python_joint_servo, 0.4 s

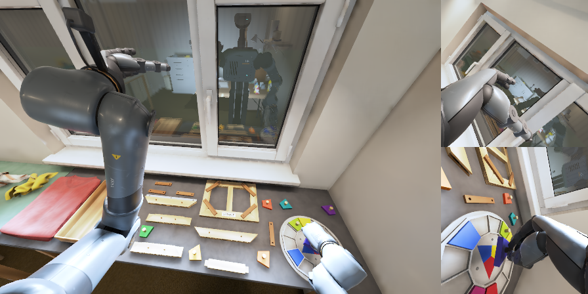R joints -39 35 -13 125 -16 -44 11, 362 -373 106, 13 -48 -87, 96 27 -1, 4, tips 17 35 123, 24 55 124, 6 55 124, -14 43 56. L joints 40 16 -9 138 -12 -91 105, 544 183 705, 85 -52 -7, -52 -85 -10, 96, tips 17 13 122, 29 -106 123, 6 -107 125, -18 -107 121. Torso joints 744. Base. Camera 136 0 770, 78 1 -63, 1 -100 0
right.servo_j([-0.683, 0.603, -0.232, 2.175, -0.283, -0.761, 0.195])
right.gripper.move(0.004)
right.move_thumb(0.017, 0.035, 0.123)
right.move_index(0.024, 0.055, 0.124)
right.move_middle(0.006, 0.055, 0.124)
right.move_ring(-0.014, 0.043, 0.056)
left.servo_j([0.703, 0.287, -0.154, 2.410, -0.217, -1.588, 1.841])
left.gripper.move(0.096)
left.move_thumb(0.017, 0.013, 0.122)
left.move_index(0.029, -0.106, 0.123)
left.move_middle(0.006, -0.107, 0.125)
left.move_ring(-0.018, -0.107, 0.121)
torso.move(0.744)
base.move(0.000, 0.000, 0.000)

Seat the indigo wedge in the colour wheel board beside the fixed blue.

right.servo_j([-0.852, 0.398, -0.294, 2.179, -0.550, -0.750, 0.303])
right.gripper.move(0.000)
right.move_thumb(0.018, 0.043, 0.121)
right.move_index(0.024, 0.049, 0.122)
right.move_middle(0.006, 0.050, 0.122)
right.move_ring(-0.013, 0.042, 0.056)
left.servo_j([0.703, 0.286, -0.155, 2.408, -0.217, -1.587, 1.842])
